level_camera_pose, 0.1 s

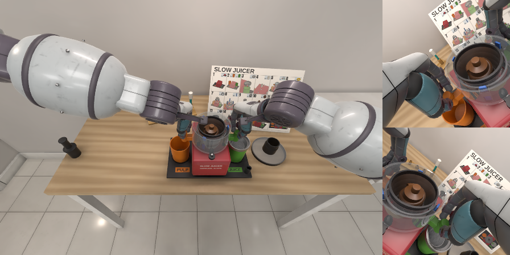R 177 462 398, 0 100 0, -18 0 98, 9, tips 22 42 152, 34 75 155, 8 68 154. L -28 462 397, 0 100 -1, -17 -1 -99, 11, tips 21 -42 152, 34 -75 154, 9 -71 154. Base. Head 0 48. Camera 642, 0 74 67, 100 0 0
R544616349500600500482500598009t500500500i500500500m500500500 L493616349500600499483499401011t500500500i500500500m500500500 B500500500 E500500

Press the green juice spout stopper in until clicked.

R544615349500600500482500598000t500505499i499495499m501499500 L493616349500600499483499401000t501495499i499502499m500504498
